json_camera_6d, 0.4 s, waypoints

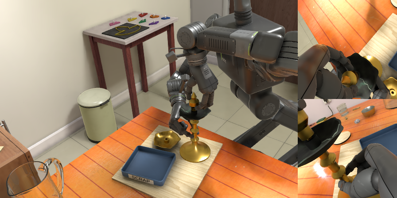R 159 125 1024, 63 70 -34, -75 42 -52, 3, tips 16 34 124, 16 59 125, 7 45 63, -10 43 56, -22 42 50. L 150 7 943, -19 63 75, -66 -65 38, 29, tips 16 -25 124, 24 -69 125, 7 -70 125, -10 -41 57, -21 -40 52. Base. Camera 758, -10 -84 -53
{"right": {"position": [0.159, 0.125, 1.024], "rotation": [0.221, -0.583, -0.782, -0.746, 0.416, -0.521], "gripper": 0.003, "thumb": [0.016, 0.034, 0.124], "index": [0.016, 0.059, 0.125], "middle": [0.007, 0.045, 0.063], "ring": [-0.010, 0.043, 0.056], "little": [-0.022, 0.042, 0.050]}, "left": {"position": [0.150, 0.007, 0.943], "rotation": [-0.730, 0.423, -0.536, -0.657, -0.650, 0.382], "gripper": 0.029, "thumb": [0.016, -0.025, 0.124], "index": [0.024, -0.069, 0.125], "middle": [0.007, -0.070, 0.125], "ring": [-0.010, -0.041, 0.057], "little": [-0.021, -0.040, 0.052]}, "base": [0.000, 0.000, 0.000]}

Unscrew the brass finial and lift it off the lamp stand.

{"right": {"position": [0.158, 0.127, 1.025], "rotation": [0.222, -0.578, -0.785, -0.747, 0.417, -0.518], "gripper": 0.000, "thumb": [0.016, 0.053, 0.118], "index": [0.019, 0.042, 0.118], "middle": [0.007, 0.045, 0.063], "ring": [-0.010, 0.044, 0.056], "little": [-0.022, 0.042, 0.050]}, "left": {"position": [0.152, 0.006, 0.945], "rotation": [0.173, 0.514, -0.840, -0.937, -0.176, -0.301], "gripper": 0.014, "thumb": [0.015, -0.038, 0.121], "index": [0.023, -0.063, 0.124], "middle": [0.006, -0.063, 0.123], "ring": [-0.010, -0.042, 0.056], "little": [-0.022, -0.042, 0.051]}, "base": [0.000, 0.000, 0.000]}
